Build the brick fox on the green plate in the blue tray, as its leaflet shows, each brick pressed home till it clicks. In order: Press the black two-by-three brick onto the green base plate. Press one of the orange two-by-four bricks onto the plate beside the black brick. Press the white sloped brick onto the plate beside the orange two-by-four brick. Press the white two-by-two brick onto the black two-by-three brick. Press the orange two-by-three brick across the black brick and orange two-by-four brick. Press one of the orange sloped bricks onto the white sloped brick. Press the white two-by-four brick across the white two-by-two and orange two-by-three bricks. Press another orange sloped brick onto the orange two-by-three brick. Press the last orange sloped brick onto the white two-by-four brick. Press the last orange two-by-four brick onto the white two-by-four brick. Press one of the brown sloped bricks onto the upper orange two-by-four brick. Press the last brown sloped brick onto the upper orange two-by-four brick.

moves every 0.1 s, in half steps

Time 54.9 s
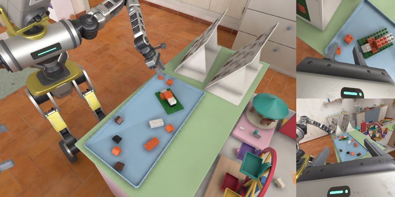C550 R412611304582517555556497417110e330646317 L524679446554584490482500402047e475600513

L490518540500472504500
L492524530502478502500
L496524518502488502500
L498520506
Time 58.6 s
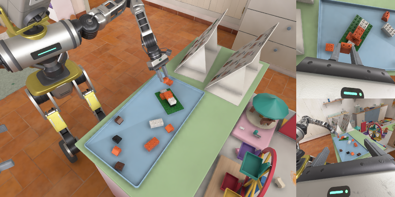C550 R412611304582517555556497417110e330646317 L525676427535585461426500433030e479601510

L502490460500538500500
L502494460500538498500
L502500464500536498500
L502506472500530500500
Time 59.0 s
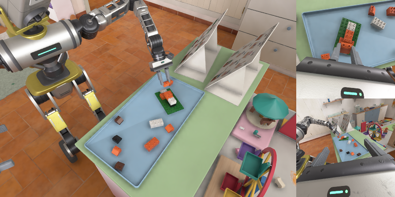C550 R412611304582517555556497417110e330646317 L526675419524585452411500455030e483604507

L502512482500518500500
L500516492500508500500
L498516498
L500514500
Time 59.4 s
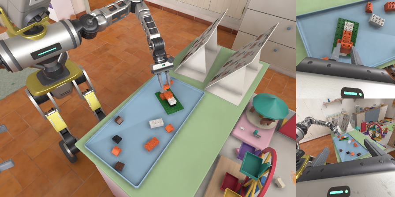C550 R412611304582517555556497417110e330646317 L526678417521585451408500460030e486606505

L500510502
L500508502
hold
L500504500
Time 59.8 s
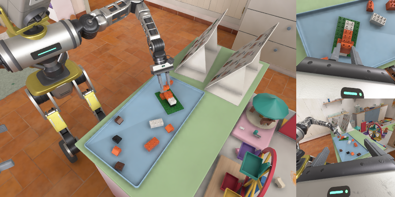C550 R412611304582517555556497417110e330646317 L526680417521585451408500460030e486607505

hold
hold
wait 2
L500514500
L500526498502500500500
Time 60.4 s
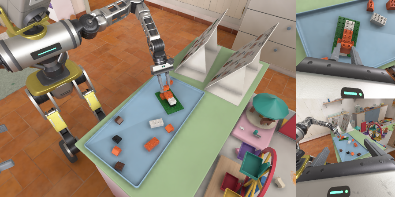C550 R412611304582517555556497417110e330646317 L526681417521585451408500460030e486607505

L500524496
L502514496
L502510498
L500508498
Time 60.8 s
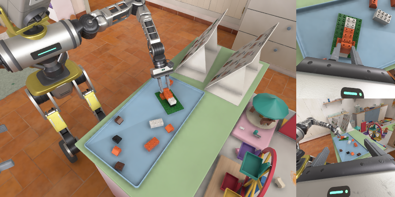C550 R412611304582517555556497417110e330646317 L526685417521585452408500460030e488609503

L500508500
L500508502
L498514504502498502500
L496522506504498504500
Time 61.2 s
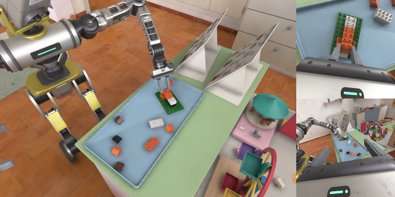C550 R412611304582517555556497417110e330646317 L526686417521585452408500460030e488609503

L494532508506500504500
L494538510508500506500
L494540510
L494538510
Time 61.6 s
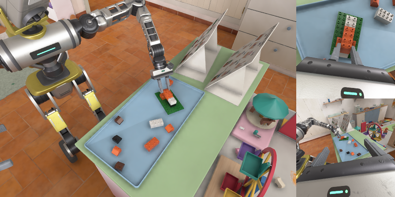C550 R411611304582516555556497417110e330646318 L526687417521585452408500460030e488610503

L496524506506500504500
L498510502502500502500
L500506502
L500506502502500500500
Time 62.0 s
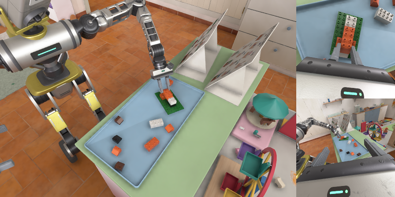C550 R412612304582517555556497417110e330646317 L526687417521585452408500460030e488609503

hold
hold
L500500500500500500500
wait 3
L500500500500500500540
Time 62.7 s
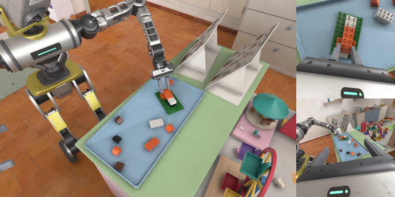C550 R412611304582517555556497417110e330646317 L526687417521585452408500460030e488609503

L500500500500500500540
L500500500500500500540
L502500500500500500513
hold
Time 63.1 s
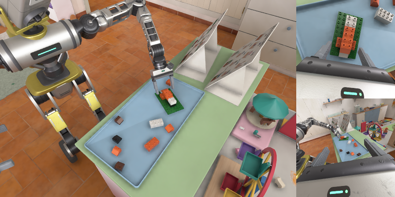C550 R412611304582517555556497417110e330646317 L526687417521585452408500460084e488609503

L500500500
hold
L498478496
L498452486
L490450458496504498500
